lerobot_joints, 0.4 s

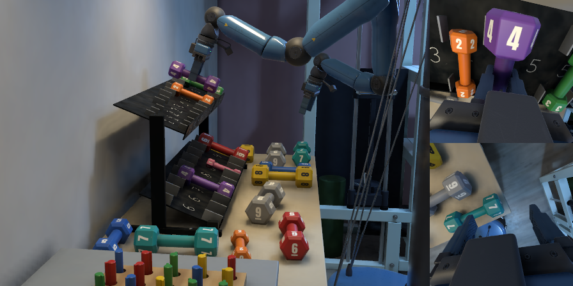R joints 38 -11 120 8 -94 -25, 366 -401 211, 29 -6 -96, -20 -98 0, 94. L joints -8 46 72 -4 -98 10, 739 138 396, 35 2 -94, 6 -100 0, 28. Torso joints 774. Base. Camera 230 2139 587, 21 -96 -21, -98 -21 0
{"right_j1.pos": 38.3, "right_j2.pos": -11.0, "right_j3.pos": 120.3, "right_j4.pos": 7.8, "right_j5.pos": -93.8, "right_j6.pos": -25.1, "right_grip.pos": 100, "left_j1.pos": -8.1, "left_j2.pos": 46.1, "left_j3.pos": 71.5, "left_j4.pos": -4.1, "left_j5.pos": -97.5, "left_j6.pos": 10.2, "left_grip.pos": 29, "t1.pos": 773.7, "forward.pos": 0.0, "left.pos": 0.0, "turn_left.pos": 0.0}

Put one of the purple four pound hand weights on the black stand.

{"right_j1.pos": 38.7, "right_j2.pos": -11.3, "right_j3.pos": 120.5, "right_j4.pos": 8.0, "right_j5.pos": -93.7, "right_j6.pos": -25.4, "right_grip.pos": 100, "left_j1.pos": -8.1, "left_j2.pos": 45.9, "left_j3.pos": 70.2, "left_j4.pos": -3.8, "left_j5.pos": -96.0, "left_j6.pos": 10.9, "left_grip.pos": 0, "t1.pos": 774.2, "forward.pos": 0.0, "left.pos": 0.0, "turn_left.pos": 0.0}
